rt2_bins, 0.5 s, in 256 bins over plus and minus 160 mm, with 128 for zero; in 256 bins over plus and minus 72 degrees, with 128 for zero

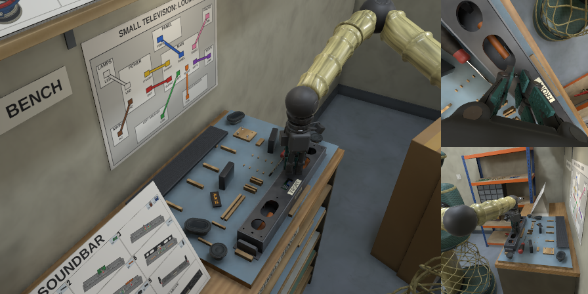R 588 -212 88, -1 0 -100, -25 97 0, 15. Base. Camera 631 727 897, 15 -77 -62, -98 -18 -1

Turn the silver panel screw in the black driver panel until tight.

0 125 133 128 129 128 187 255 128 128 128
